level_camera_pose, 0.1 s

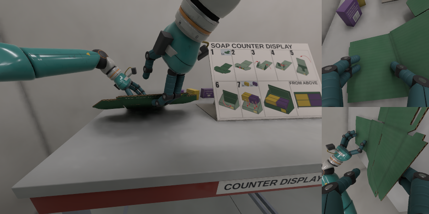R -21 40 283, -45 69 57, 42 73 -54, 66, tips 0 -42 146, 12 41 146, -12 41 146. L -94 132 510, 64 74 20, 5 22 -97, 65, tips 0 42 145, 12 -41 146, -12 -40 146. Base. Head 7 19. Camera 161, 0 32 95, 100 0 0
R495510321455569557542573446066t500500500i500500500m500500500 L477533377564574520505522403065t500500500i500500500m500500500 B500500500 E500500

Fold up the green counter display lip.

L476533379564574522512518402082t500513500i500488500m500488500
